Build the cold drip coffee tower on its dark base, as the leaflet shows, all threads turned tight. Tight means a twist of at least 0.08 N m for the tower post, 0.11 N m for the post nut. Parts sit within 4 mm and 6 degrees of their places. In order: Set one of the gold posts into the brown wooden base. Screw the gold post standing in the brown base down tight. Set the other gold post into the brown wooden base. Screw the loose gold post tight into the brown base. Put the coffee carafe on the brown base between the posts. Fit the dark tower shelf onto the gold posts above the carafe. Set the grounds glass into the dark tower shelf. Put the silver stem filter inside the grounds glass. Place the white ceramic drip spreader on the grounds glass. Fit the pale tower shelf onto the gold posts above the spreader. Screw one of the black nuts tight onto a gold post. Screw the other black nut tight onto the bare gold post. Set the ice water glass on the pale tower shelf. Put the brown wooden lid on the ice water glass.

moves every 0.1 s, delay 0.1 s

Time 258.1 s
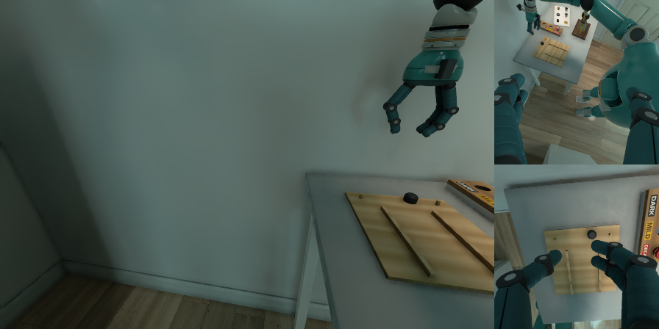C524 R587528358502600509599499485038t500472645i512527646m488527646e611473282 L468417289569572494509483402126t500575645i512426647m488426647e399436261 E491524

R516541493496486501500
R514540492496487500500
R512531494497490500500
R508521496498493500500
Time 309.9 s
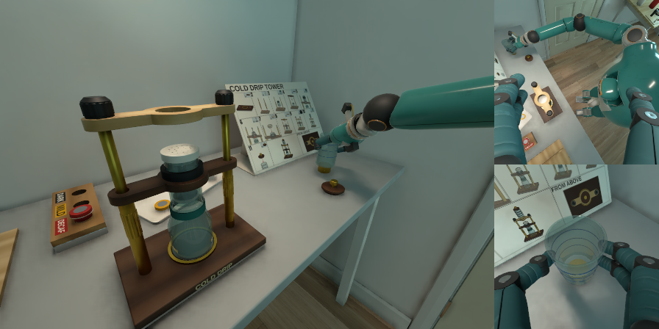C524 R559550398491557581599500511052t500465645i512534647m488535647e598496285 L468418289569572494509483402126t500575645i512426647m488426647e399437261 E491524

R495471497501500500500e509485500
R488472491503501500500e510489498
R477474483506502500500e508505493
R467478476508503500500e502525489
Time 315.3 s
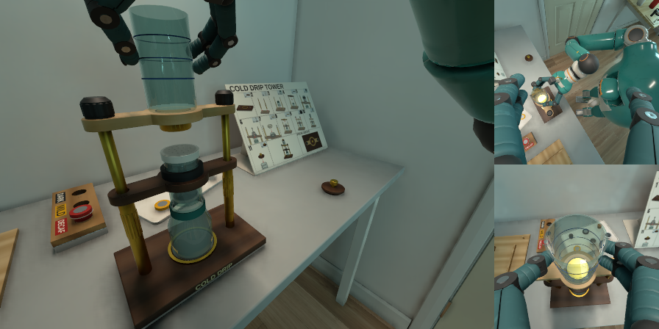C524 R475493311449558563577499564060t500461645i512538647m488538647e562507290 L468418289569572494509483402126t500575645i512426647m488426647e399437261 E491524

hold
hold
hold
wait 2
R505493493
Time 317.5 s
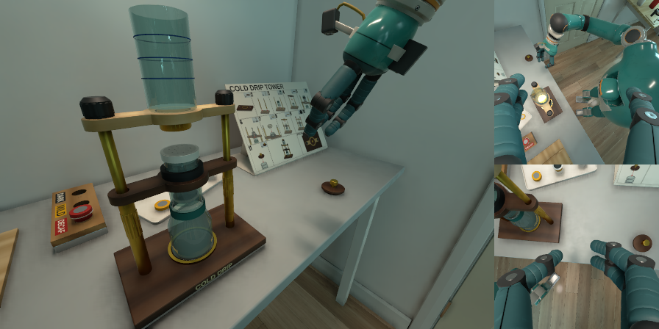C524 R528520329466590528569504572036t500473645i512526647m488526647e605503277 L468418289569572494509483402126t500575645i512426647m488426647e399437261 E491524

R526530533495515494500
R525529534495515495500
R525528533496514495500
R527527533495513495500
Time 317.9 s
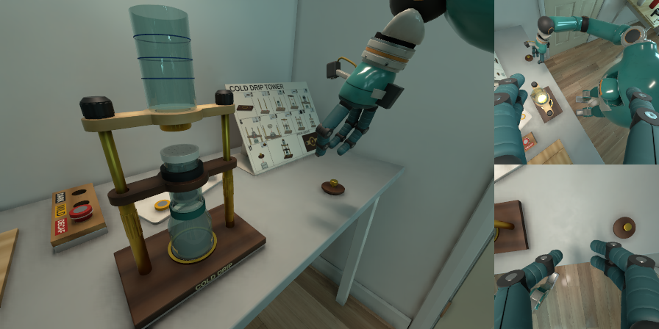C524 R539533344478594526583504555036t500473645i512526647m488526647e603503279 L468418289569572494509483402126t500575645i512426647m488426647e399437261 E491524

R527527534495513496500
R525526534496513496500
R523524531496512496500
R518518524497510497500
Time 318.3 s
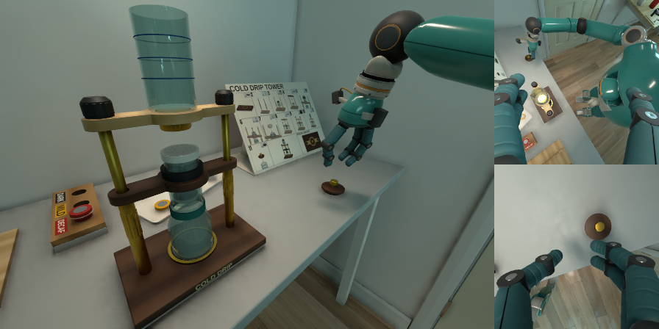C524 R551545359489597522593502537036t500473645i512526647m488526647e595502284 L468418289569572494509483402126t500575645i512426647m488426647e399437261 E491524

R513513516498507498500
R507507508
R502502503500501499500
hold
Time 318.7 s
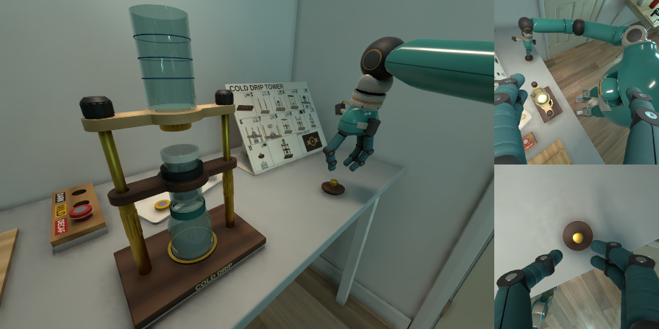C524 R556550365494598519596500529036t500473645i512526647m488526647e592501286 L468418289569572494509483402126t500575645i512426647m488426647e399437261 E491524

R499499500
R499501500
R499509503
R498517507
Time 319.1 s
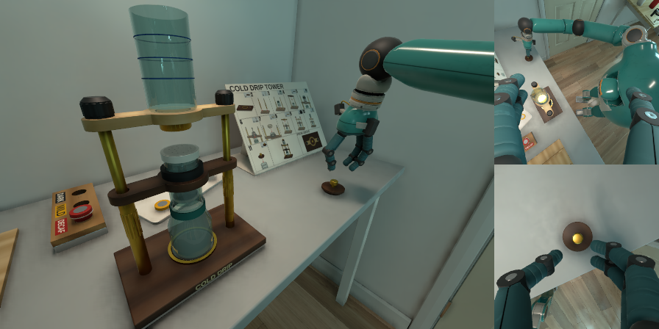C524 R555550365494598520596500529036t500473645i512526647m488526647e591502286 L468418289569572494509483402126t500575645i512426647m488426647e399437261 E491524

R497521507
R497521506
R498520505
R498517504
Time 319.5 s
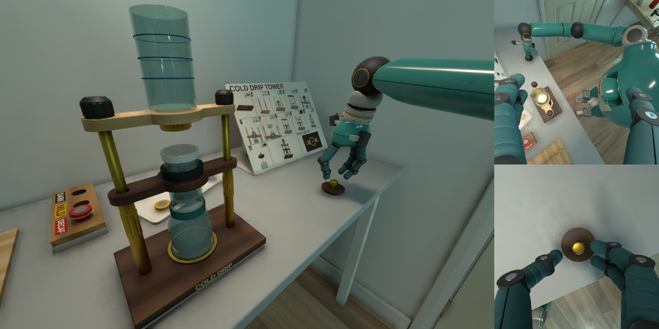C524 R555558368494598520596500529036t500473645i512526647m488526647e587503287 L468418289569572494509483402126t500575645i512426647m488426647e399437261 E491524

R499510502
hold
hold
Rt500504500i500495500m500495500
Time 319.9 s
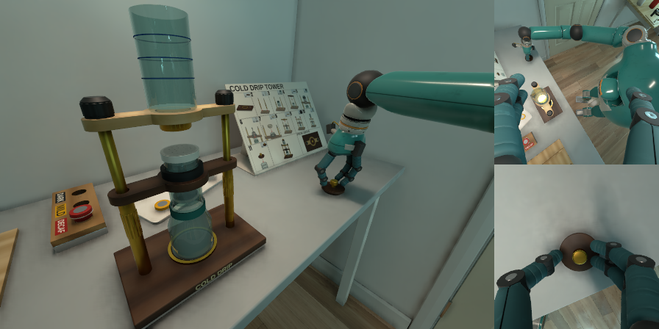C524 R554563369494598520596500529036t500473645i512526647m488526647e585505287 L468418289569572494509483402126t500575645i512426647m488426647e399437261 E491524

Rt500512500i500488500m500488500
Ri500488500m500488500
Rt500503499i500496499m500497499
Rt500513495i500489496m500489496
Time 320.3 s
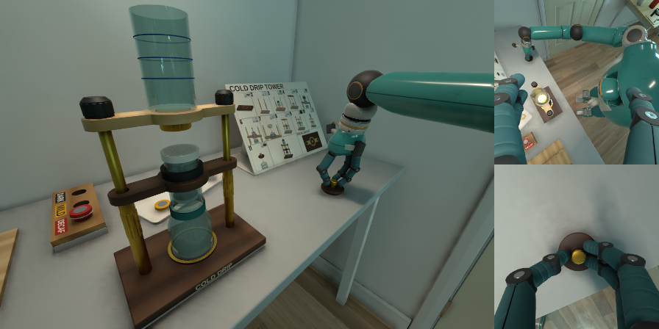C524 R554563369494598520596500529016t500483645i512515647m488516647e585505287 L468418289569572494509483402126t500575645i512426647m488426647e399437261 E491524

Rt500522490i500482493m500482493
Rt500527486i500478490m500477490
Ri500481491
Rt500521489i500485493m500480491
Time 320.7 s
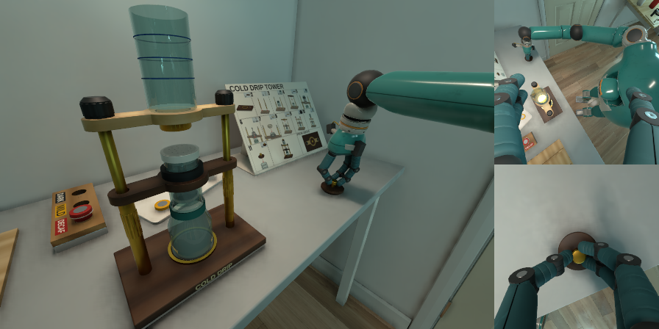C524 R554563369494598520596500529007t500488643i512510645m488513646e585505287 L468418289569572494509483402126t500575645i512426647m488426647e399437261 E491524

Rt500515493i500490496m500485494
Rt500512495i500493497m500487495
Rt500511495m500488495
Rt500511495i500493497
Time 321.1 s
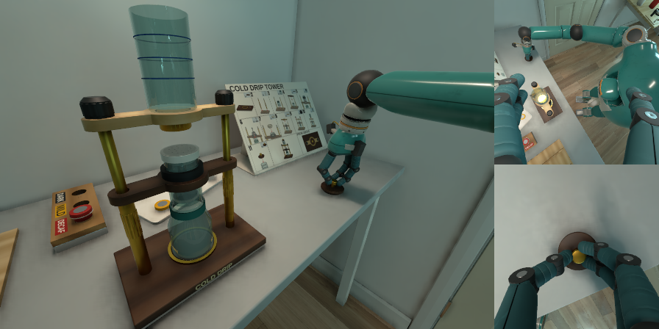C524 R554563369494598520596500529008t500487644i512510645m488513646e585505287 L468418289569572494509483402126t500575645i512426647m488426647e399437261 E491524

R500499500i500494498m500489496
R500490500t500510496
R500479500
R497471495501497501500e513490499
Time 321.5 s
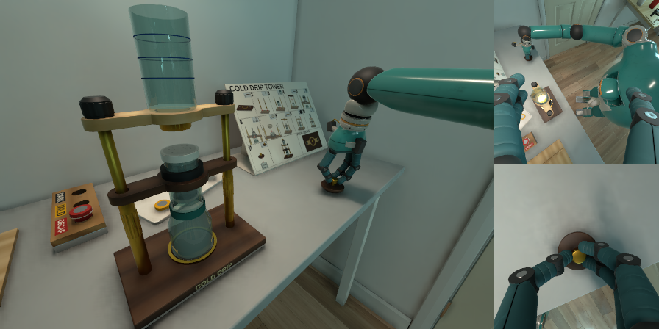C524 R554558369494598520596500529008t500487644i512510645m488514646e586503287 L468418289569572494509483402126t500575645i512426647m488426647e399437261 E491524

R494469487501493501500
R491467478500488500500t500509496i500495498m500490496
R488465470500484500500t500510496i500494498
R486462468501482501500t500511495i500493497m500488496
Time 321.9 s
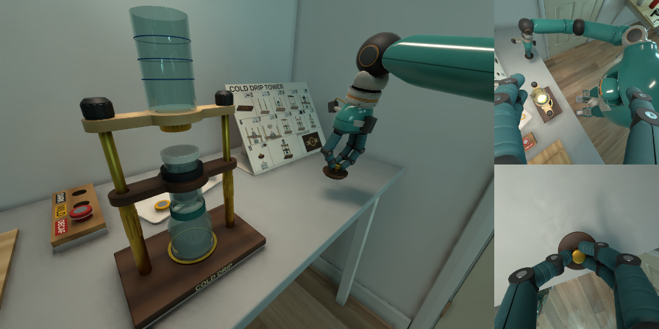C524 R551546362491598520591500542008t500487644i512510645m488514646e592501286 L468418289569572494509483402126t500575645i512426647m488426647e399437260 E491524

R485462467501481501500t500513494i500492496m500487495
R485462467500481501500t500514494i500491496
R485463467500481501500t500513494
R485464468500482501500i500492497e511485499
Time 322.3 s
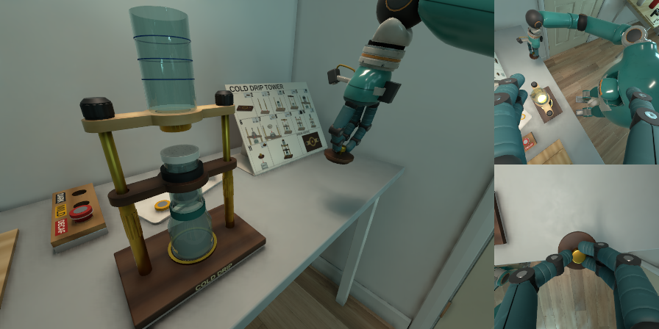C524 R544528345484597518573499568008t500487644i512510645m488514646e601498282 L468418289569572494509483402126t500575645i512426647m488426647e399437260 E491524

R487466470500483501500e513477501
R489472476500487500500e510478501
R492481483500491500500e507483501
R496489492500495501500t500510496i500494498m500489496e504490500
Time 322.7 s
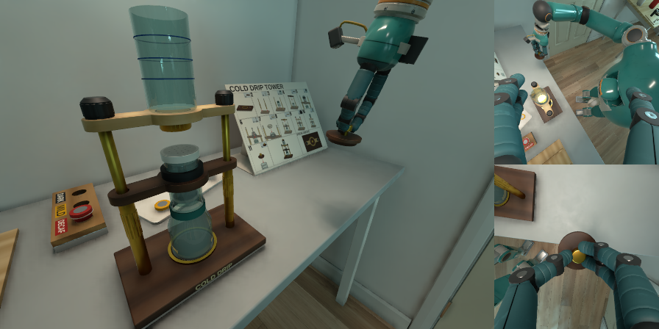C524 R539516334481597516559498581008t500487644i512510645m488514646e606489283 L468418289569572494509483402126t500575645i512426647m488426647e399437260 E491524

Rt500507497i500496498m500491496
hold
hold
Rt500509497 B500500501
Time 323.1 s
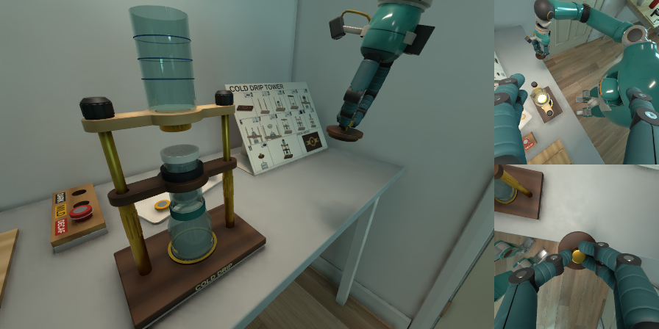C524 R539515333480597515557499582009t500487644i512510645m488513646e606488282 L468418289569572494509483402126t500575645i512426647m488426647e399437260 E491524

Rt500510496i500495498m500490496 B498501509
B495502519
B494503523
Rt500509496 B496502515
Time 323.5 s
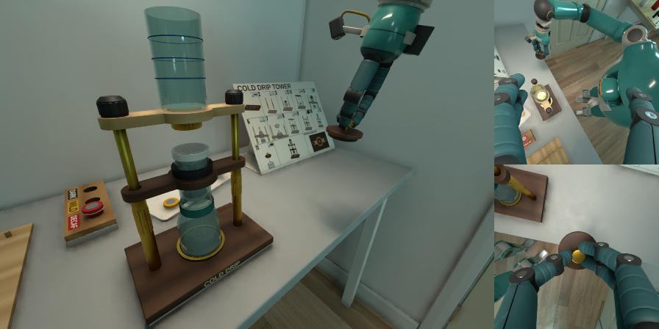C524 R539515333480597515557499582009t500487644i512510645m488514646e606488282 L468418289569572494509483402126t500575645i512426647m488426647e399437260 E491524

hold
hold
hold
hold
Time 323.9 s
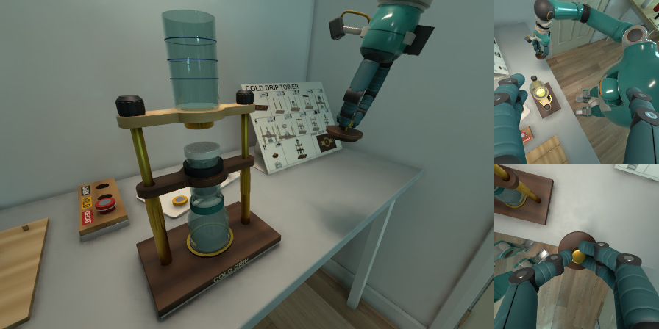C524 R539516333480597515557499582009t500487644i512510645m488514646e606488282 L468418289569572494509483402126t500575645i512426647m488426647e399437260 E491524

hold
R493492496e498491504
R485483493500499500500e495482508
R477473490500498500500e491474512
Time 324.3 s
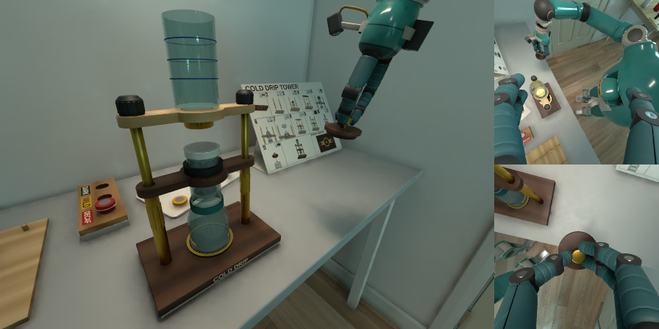C524 R536512331480597515557499582009t500487644i512510645m488514646e605484284 L468418289569572494509483402126t500575645i512426647m488426647e399437260 E491524

R471466487500497499500e486469514
R468463485e482465515
R467462484499498500500e481462513
R468463484499497500500e478465512
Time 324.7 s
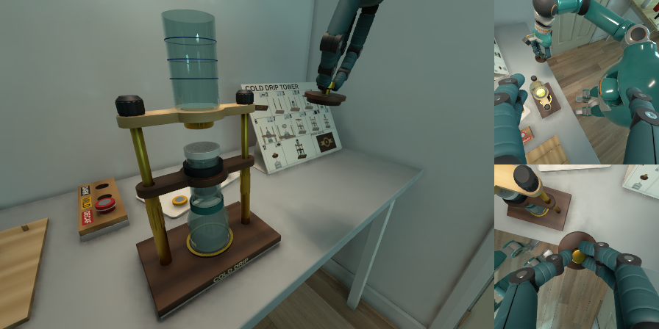C524 R523497325481597514554499584009t500487644i512510645m488514646e598469290 L468418289569572494509483402126t500575645i512426647m488426647e399437261 E491524

R468461485500497500500e475464510
R467462484500497500500e474463508
R467462484499497500500e473460505
R467462485499497500500e471463504
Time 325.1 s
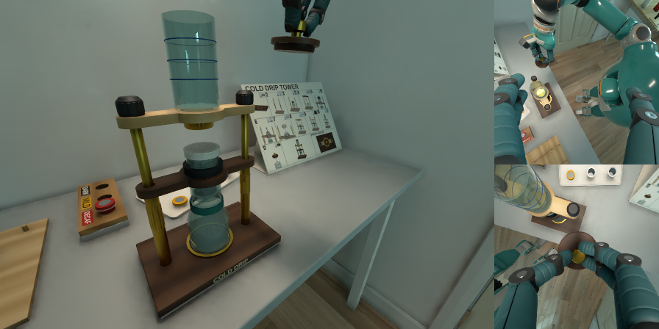C524 R509480318481597512550499587009t500487644i512510645m488514646e587453294 L468418289569572494509483402126t500575645i512426647m488426647e399437261 E491524

R466463486500497500500e469463501
R461471491499496499500e461471502
R457478497499494498500e454479502
R457494503499493498500i500496499
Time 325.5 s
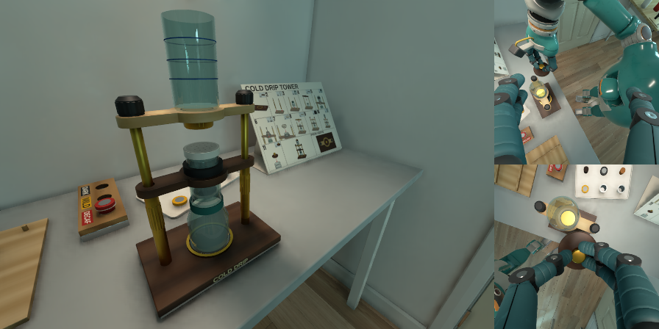C524 R492467313483598510544499590009t500487644i512510645m488514646e570441294 L468418289569572494509483402126t500575645i512426647m488426647e399437260 E491524

R463506507500493498500
R477514506500495499500
R491515504
R499510501
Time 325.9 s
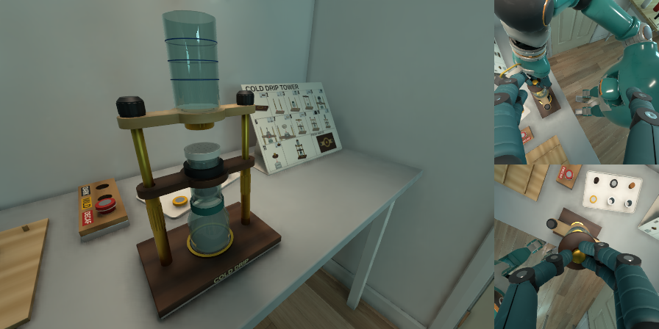C524 R481472315484598509538498593009t500487644i512511645m488514646e559442295 L468418289569572494509483402126t500575645i512426647m488426647e399437260 E491524

R500504500
hold
hold
R499505500501500498500
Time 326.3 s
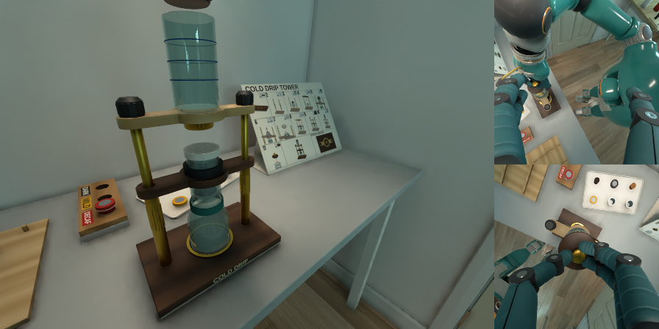C524 R481473315484598509538498593009t500487644i512511645m488514646e559443296 L468418289569572494509483402126t500575645i512426647m488426647e399437260 E491524

R499509500502500497500
R499509499
R500508499
R500508500
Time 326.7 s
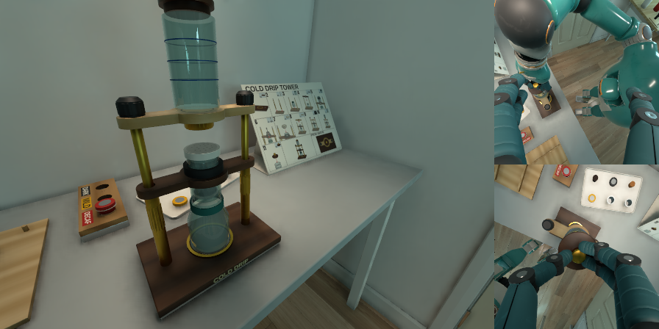C524 R481476315486598511538495593009t500487644i512511645m488514646e559444296 L468418289569572494509483402126t500575645i512426647m488426647e399437260 E491524

R500507501
R500504500
hold
R500501500t500510496i500495498m500489496
hold
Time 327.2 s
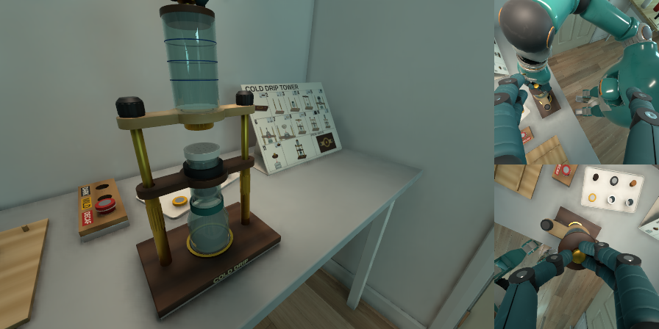C524 R481478315486598510538495592009t500487644i512511645m488514646e559445296 L468418289569572494509483402126t500575645i512426647m488426647e399437260 E491524

Rt500507497i500496498m500492497
Rt500502499i500499500m500497499
Rt500499500i500501500m500501500
Rt500498500i500502500m500502500
Rt500497500i500504500m500503500
Rt500496500i500504500m500504500
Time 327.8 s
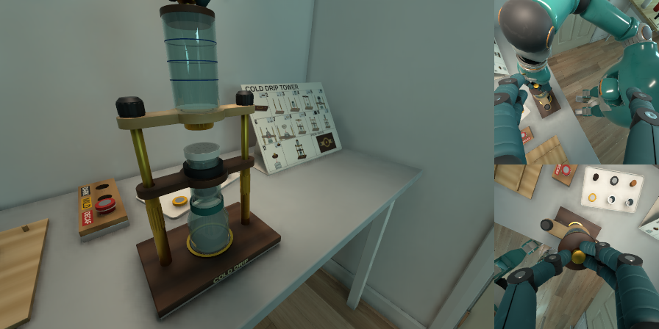C524 R481478315486599510538495592014t500484644i512513646m488516646e559445296 L468418289569572494509483402126t500575645i512426647m488426647e399437260 E491524

Rt500490501i500512501m500509500 L500500500
Rt500492501i500510501
Rt500494501
Ri500503500
